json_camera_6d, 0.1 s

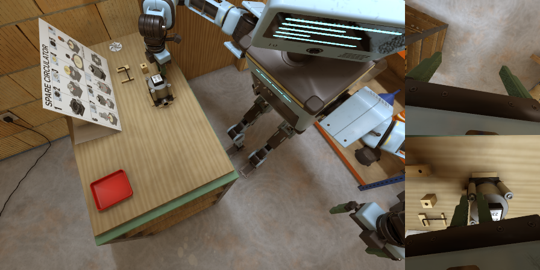R -171 -272 878, -2 42 91, 61 73 -32, 17. L 404 254 562, -3 42 91, 59 74 -32, 110. Base. Camera 838, 3 -41 -91
{"right": {"position": [-0.171, -0.272, 0.878], "rotation": [0.792, -0.548, 0.267, 0.610, 0.725, -0.319], "gripper": 0.017}, "left": {"position": [0.404, 0.254, 0.562], "rotation": [0.806, -0.529, 0.266, 0.592, 0.740, -0.320], "gripper": 0.110}, "base": [0.000, 0.000, 0.000]}

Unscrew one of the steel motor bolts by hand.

{"right": {"position": [-0.168, -0.272, 0.880], "rotation": [0.960, -0.246, 0.134, 0.279, 0.877, -0.392], "gripper": 0.023}, "left": {"position": [0.404, 0.255, 0.562], "rotation": [0.805, -0.529, 0.266, 0.592, 0.740, -0.320], "gripper": 0.110}, "base": [0.000, 0.000, 0.000]}
